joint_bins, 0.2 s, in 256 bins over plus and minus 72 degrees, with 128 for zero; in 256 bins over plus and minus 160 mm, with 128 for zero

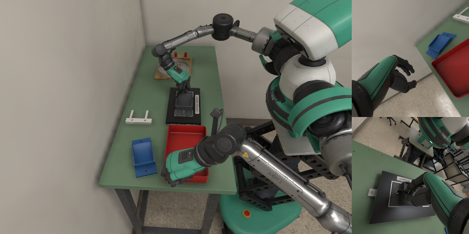R joints 109 37 -106 74 132 -103 -121, 482 -187 74, -3 0 -100, -92 38 3, 0, tips 15 38 124, 24 54 125, 7 53 125, -10 43 56, -22 41 51. L joints 49 89 -23 125 77 -74 37, 464 332 168, 0 1 -100, -100 1 0, 21, tips 15 -29 124, 24 -65 125, 6 -64 125, -10 -40 66, -22 -39 60. Torso joints 211. Base. Camera 448 622 695, 6 -70 -71, -100 -7 -2

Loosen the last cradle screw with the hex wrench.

129 125 127 129 125 123 118 0 128 128 128 128 128 128 128 128 128 128 128 128 128 128 128 128 128 128 128 128 128 128 55 128 128 128 128 128 128 128 128 128 128 128 128 128 128 128 128 128 128 128
